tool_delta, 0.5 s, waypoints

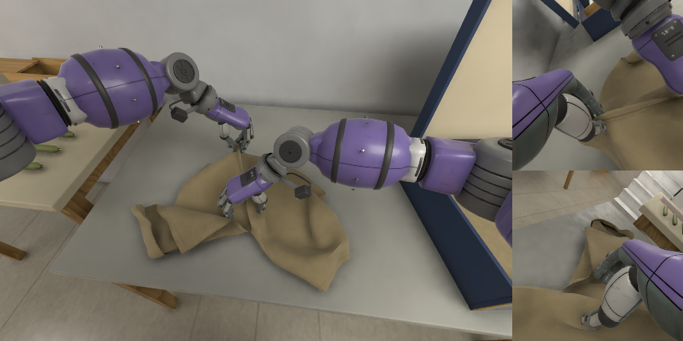R -27 472 262, 0 100 0, -99 0 -15, 56, tips 15 11 124, 21 83 125, 4 82 125, -13 82 122. L -51 392 410, 0 100 0, -99 0 -15, 0, tips 16 -42 123, 22 -57 125, 4 -56 125, -13 -51 122. Base. Head 0 50. Camera 517, 0 77 64, 100 0 0

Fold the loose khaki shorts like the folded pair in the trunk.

R500501525500500501501t500500500i500500500m500500500r500500500 L500500502500500499500t500490497i499509497m500503499r500500500 B500500500 E500500
